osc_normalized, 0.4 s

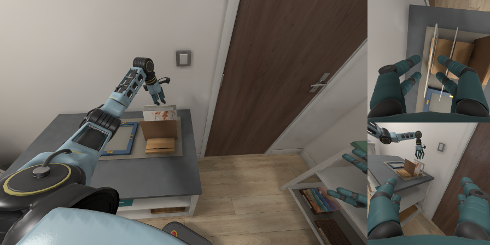R 445 -305 297, 35 93 -7, 91 -32 25, 112, tips 19 -66 131, 19 66 131, -19 66 131, -19 -66 131. L 612 421 206, 26 -8 -96, -78 -60 -16, 29, tips 19 23 131, 19 -22 131, -19 -22 131, -19 22 131. Base. Head 26 46. Camera 126 35 642, 62 30 -72, 44 -90 0

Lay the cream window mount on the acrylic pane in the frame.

[0.003, -0.001, -0.001, 0.000, 0.000, 0.000, -1.00, 0.000, 0.000, 0.000, 0.000, 0.000, 0.000, 0.000, 0.000, 0.000, 0.000, 0.000, 0.000, 0.034, -0.026, -0.022, 0.003, 0.022, -0.066, 0.48, 0.000, 0.000, 0.000, 0.000, 0.000, 0.000, 0.000, 0.000, 0.000, 0.000, 0.000, 0.000, 0.000, 0.000, 0.000, 0.000, 0.000]
